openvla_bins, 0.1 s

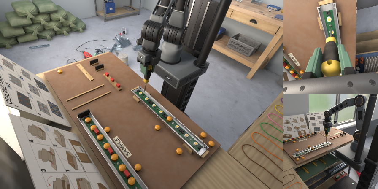R 27 -116 783, -9 70 71, 78 -39 49, 31. Base. Camera 680, 9 -70 -71

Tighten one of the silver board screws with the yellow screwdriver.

128 128 128 132 97 97 58 128 128 128
